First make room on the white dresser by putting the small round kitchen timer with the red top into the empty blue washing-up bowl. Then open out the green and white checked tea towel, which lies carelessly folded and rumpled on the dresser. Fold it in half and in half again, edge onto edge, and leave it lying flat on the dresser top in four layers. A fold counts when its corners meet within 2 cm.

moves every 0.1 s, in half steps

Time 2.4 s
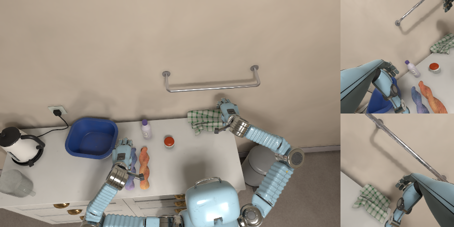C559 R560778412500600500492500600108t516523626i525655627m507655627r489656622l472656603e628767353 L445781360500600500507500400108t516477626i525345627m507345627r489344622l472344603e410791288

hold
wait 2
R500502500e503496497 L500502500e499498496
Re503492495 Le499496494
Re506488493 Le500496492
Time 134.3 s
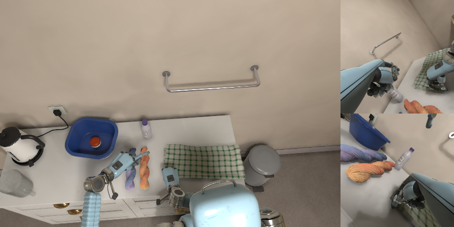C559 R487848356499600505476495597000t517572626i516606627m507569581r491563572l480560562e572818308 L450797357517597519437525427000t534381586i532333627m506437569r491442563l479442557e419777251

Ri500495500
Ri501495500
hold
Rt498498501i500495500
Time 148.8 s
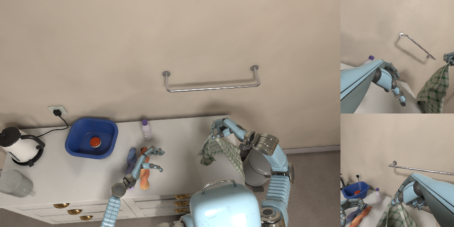C559 R543752374440577480467500595000t518578626i518596625m507571570r490565558l478562551e621782339 L482798360596528496495504400070t516455628i525368628m507368627r489367623l472364606e425787250

L520502500488494479500
L512502501493496486500
L506502499495498493500
hold
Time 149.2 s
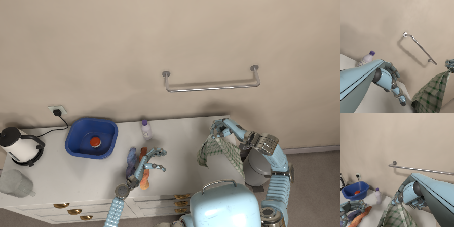C559 R543752374440577480467500595000t518578626i518596625m507571570r490565558l478562551e621782339 L484798360598519497498499400070t516455628i525368628m507368627r489367623l472364606e426789250

hold
hold
hold
hold
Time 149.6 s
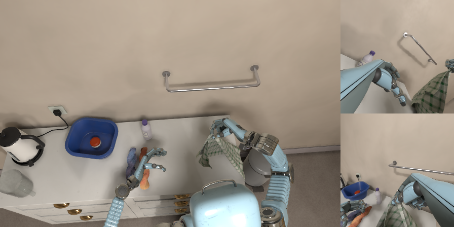C559 R543752374440577480467500595000t518578626i518596625m507571570r490565558l478562551e621782339 L484798360598519497497499400070t516455628i525368628m507368627r489367623l472364606e426789250

hold
hold
hold
hold
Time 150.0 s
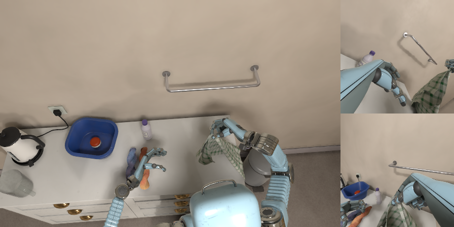C559 R543752374440577480467500595000t518578626i518596625m507571570r490565558l478562551e621782339 L484798360598519497497499400070t516455628i525368628m507368627r489367623l472364606e426789250

hold
hold
hold
hold
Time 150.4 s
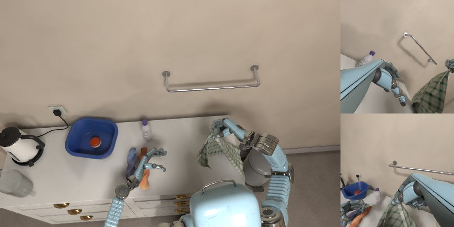C559 R543752374440577480467500595000t518578626i518596625m507571570r490565558l478562551e621782339 L484798360598519497497499400070t516455628i525368628m507368627r489367623l472364606e426789250

hold
hold
hold
hold
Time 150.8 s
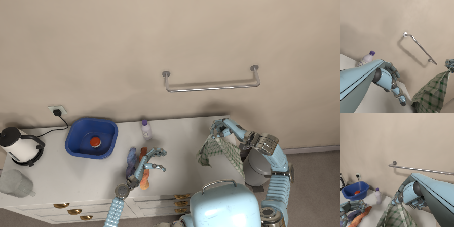C559 R543752374440577480467500595000t518578626i518596625m507571570r490565558l478562551e621782339 L484798360598519497497499400070t516455628i525368628m507368627r489367623l472364606e426789250

hold
hold
hold
hold
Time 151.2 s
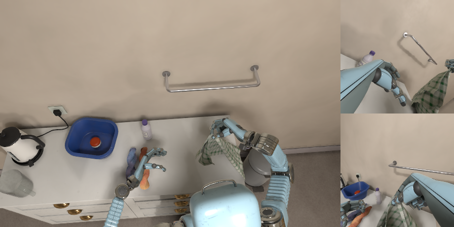C559 R543752374440577480467500595000t518578626i518596625m507571570r490565558l478562551e621782339 L484798360598519497497499400070t516455628i525368628m507368627r489367623l472364606e426789250

hold
hold
hold
hold
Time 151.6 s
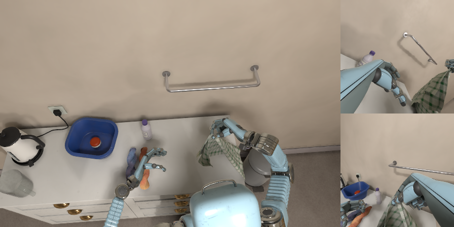C559 R543752374440577480467500595000t518578626i518596625m507571570r490565558l478562551e621782339 L484798360598519497497499400070t516455628i525368628m507368627r489367623l472364606e426789250

hold
hold
hold
hold
hold
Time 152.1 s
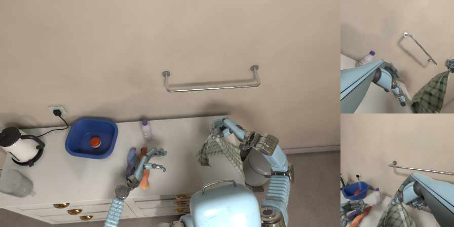C559 R543752374440577480467500595000t518578626i518596625m507571570r490565558l478562551e621782339 L484798360598519497497499400070t516455628i525368628m507368627r489367623l472364606e426789250

hold
hold
hold
hold
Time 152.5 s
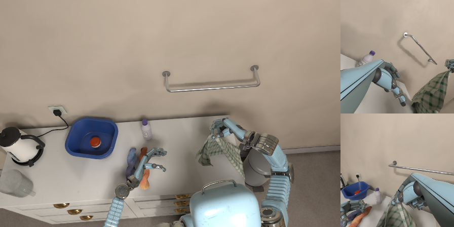C559 R543752374440577480467500595000t518578626i518596625m507571570r490565558l478562551e621782339 L484798360598519497497499400070t516455628i525368628m507368627r489367623l472364606e426789250

hold
hold
hold
Li500499500
Lt499502500i499496500m499506499r500502500
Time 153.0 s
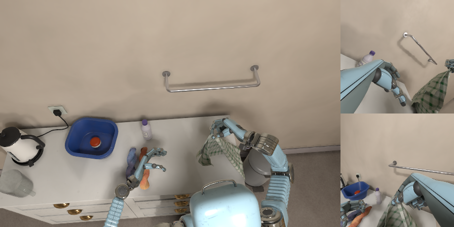C559 R543752374440577480467500595000t518578626i518596625m507571570r490565558l478562551e621782339 L484798360598519497497499400070t516455628i525368628m507368627r489367623l472364606e426789250

Lt500509501i497489501m498526494r499517501l501509503
Lt500513501i494484500m499551476r499551484l502534501
Lt500517499i493484499m501551463r501562461l506565481
Lt500514498i495488499m502534462r503547457l507562459
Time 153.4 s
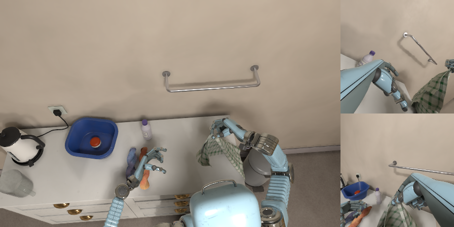C559 R543752374440577480467500595000t518578626i518596625m507571570r490565558l478562551e621782339 L484798360598519497497499400066t516467629i519352628m506417605r488416607l474403606e426789250

Lt500512497r503520467l506535461
Li499497500r501506485l502510479
Lt500504499l501501495
Lr500501497l501500497
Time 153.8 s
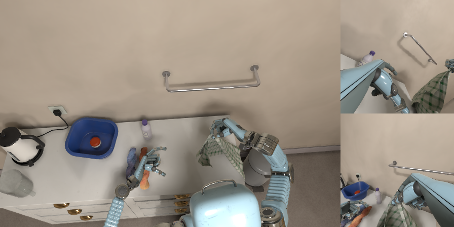C559 R543752374440577480467500595000t518578626i518596625m507571570r490565558l478562551e621782339 L484798360598519497497499400074t516478627i516345627m507430582r491437574l479438568e426789250

Lt500501500l501500497
hold
R500500502500502500500 L500496502500498500500t500492501i500510500l501501497
R496500507500506500500 L497492503500494502500t500487503i500512500
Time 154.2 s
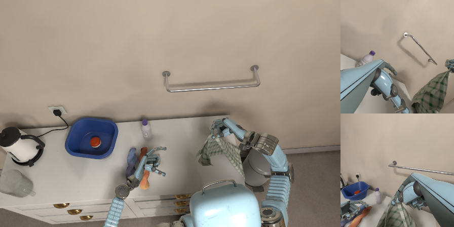C559 R543752374440577480468500595000t518578626i518596625m507571570r490565558l478562551e621782339 L484797360598519498498499400071t516476627i516347628m507431582r491437572l479438565e426789250

R489500514500510500500 L494486507499488506500t500480501i500511500
R481498522500516500500 L491476512498482508500t500491499i500511500
R477498532500522500500 L488468518498478508500t500492499i500512500
R474500535500524500500 L487464520500476510500t500497499i500511500
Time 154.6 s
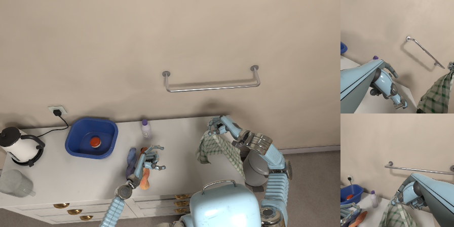C559 R539752380438577487479500598000t518578626i518596625m507571570r490565558l478562551e618779342 L482793364596524510511498401047t516461629i516364628m507431582r491437572l479439563e419777251

R474500535500524500500 L490462518500476510500i500512500
R474498533502524500500 L490462516498476508500t500496498i500505500e464346560
R474498533502524500500 L490468516498478508500t500493500i500505500e484372556
R474500533500524500500 L491478512501484506500t500488500i500503500m500501500e497418542
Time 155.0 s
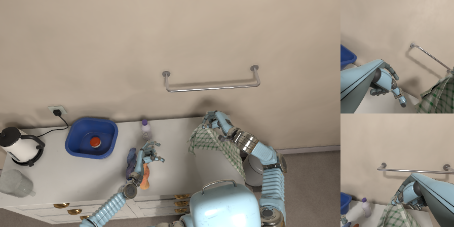C559 R533752388437577498497500600000t518578626i518596625m507571570r490565558l478562551e611776347 L480786368591531526528499404037t516456628i516374628m507430582r491437572l479439563e411745262

R474500533500524500500 L494486509501490504500t500499500m500501498r500500498l501500499e499456522
R474500533500524500500 L497494503t500498500m500501500r500499500l501500500
R477498530502522500500 Lt500499500i500501500
R483498521502516500500 Lt500496500i500503500m500501497r499500498l500500498
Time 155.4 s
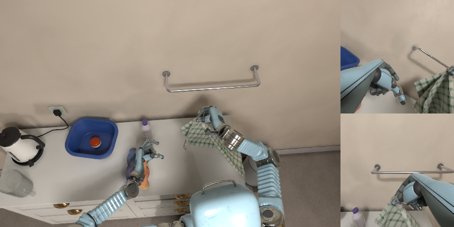C559 R528752395437577508513500599000t518578626i518596626m507571570r490565558l478562551e603772352 L479784369589533530532500405032t517452628i516376628m507431582r491437571l480439563e411740265

R489498512500510500500 Lt500495500i500501500m500500499r499500500l500501500
Lt499499500
R500500500 L500498500t499498500i500502500m500501498r500500499l501500499
Lt499497500i500499500m500501500r500499501l501500500
